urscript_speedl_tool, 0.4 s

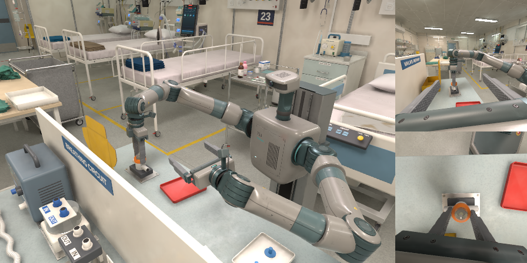R -265 671 1084, 0 100 0, 56 0 -83, 55. L -23 475 797, -51 7 86, 85 -15 51, 128. Base. Camera 755, 0 44 90, 100 -1 0

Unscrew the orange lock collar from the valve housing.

speedl(in_tool([0.000, -0.001, -0.001, -0.01, -0.01, -0.04]), a=5) # right
rq_move(116) # right
speedl(in_tool([0.000, -0.001, 0.000, 0.00, 0.00, 0.00]), a=5) # left
rq_move(0) # left
set_base([0.000, 0.000, 0.000])
